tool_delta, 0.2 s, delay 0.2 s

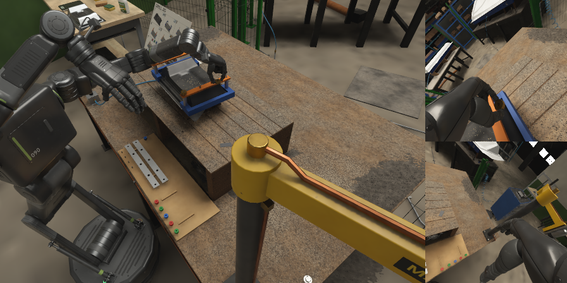R -271 452 595, -1 100 0, 94 0 -33, 96, tips 15 -12 123, 21 106 124, 4 106 125, -13 107 122, -28 104 102. L -16 673 1009, -1 100 -1, -90 -1 -43, 11, tips 15 -30 124, 15 -66 125, 6 -45 64, -10 -43 57, -22 -41 51. Base. Camera 1090, -4 73 69, 100 5 0

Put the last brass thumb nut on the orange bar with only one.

R500500500 L452433490502500482489t501490497i501510497m500500500r500500500l500500500 B500500500
